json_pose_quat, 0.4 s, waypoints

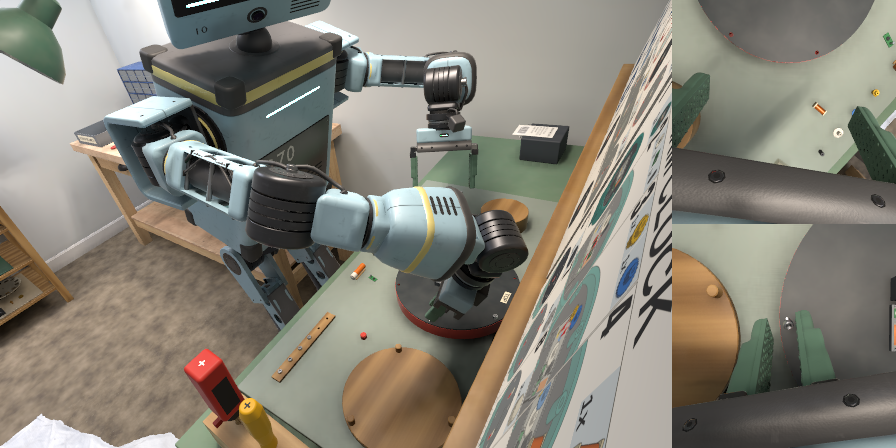R 492 -126 80, -47 -5 -88, -17 98 4, 20. L 399 130 185, 12 -32 -94, -88 -47 5, 110. Base. Camera 722 -583 651, -56 60 -57, 80 58 -18
{"right": {"position": [0.492, -0.126, 0.080], "rotation": [0.245, 0.087, -0.966, 0.002], "gripper": 0.020}, "left": {"position": [0.399, 0.130, 0.185], "rotation": [0.110, 0.846, -0.504, 0.134], "gripper": 0.110}, "base": [0.000, 0.000, 0.000]}

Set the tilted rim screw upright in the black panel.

{"right": {"position": [0.486, -0.124, 0.058], "rotation": [0.246, 0.152, -0.957, 0.042]}}
